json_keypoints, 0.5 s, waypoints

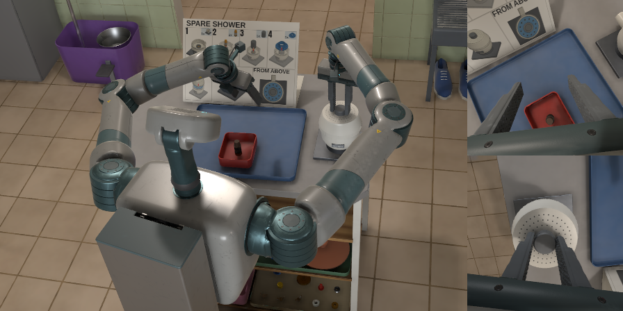R 745 -127 168, -1 0 -100, 3 100 0, 37. L 674 160 201, 47 -6 -88, -13 -99 0, 78. Base. Camera -765 -624 1537, 62 37 -70, 42 -90 -11
{"right": {"points": [745.7, -126.4, 288.2, 743.9, -155.1, 168.3, 745.8, -98.3, 168.1]}, "left": {"points": [617.4, 167.5, 306.8, 667.3, 111.5, 201.2, 680.1, 208.3, 201.1]}, "base": [0.0, 0.0, 0.000]}

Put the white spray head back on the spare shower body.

{"right": {"points": [747.1, -126.1, 287.8, 724.5, -133.7, 167.9, 769.3, -119.0, 167.8]}, "left": {"points": [617.6, 167.7, 306.7, 667.6, 111.7, 201.0, 680.3, 208.5, 200.9]}, "base": [0.3, 0.0, 0.000]}
